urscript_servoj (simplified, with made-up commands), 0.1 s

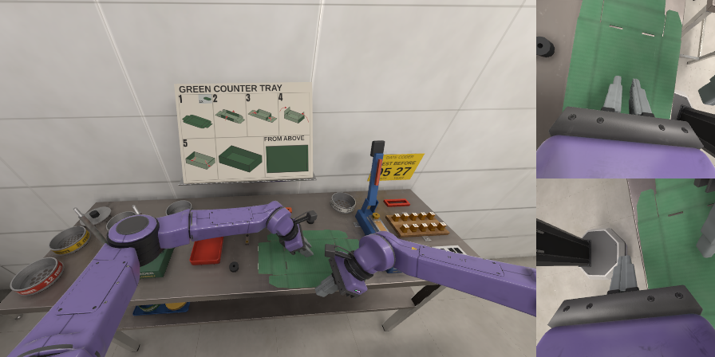R joints 105 58 58 121 103 58 -69, 386 -110 51, -16 53 -83, 98 16 -9, 0. L joints 81 23 84 89 77 56 -33, 520 -75 38, 9 -55 -83, -99 -17 0, 18. Torso joints 697. Base. Camera 136 12 627, 79 10 -60, 13 -99 0
right: servoj([1.8405, 1.0167, 1.0071, 2.1116, 1.8047, 1.0072, -1.2040])
right: rq_move(255)
left: servoj([1.4205, 0.3967, 1.4735, 1.5490, 1.3458, 0.9846, -0.5700])
left: rq_move(206)
set_torso([0.697])
set_base([0.000, 0.000, 0.0000])

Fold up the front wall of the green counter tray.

right: servoj([1.8373, 1.0147, 1.0054, 2.1120, 1.8023, 1.0019, -1.2006])
left: servoj([1.3835, 0.3737, 1.4580, 1.5151, 1.3317, 0.9452, -0.5681])
set_base([0.000, 0.000, 0.0004])
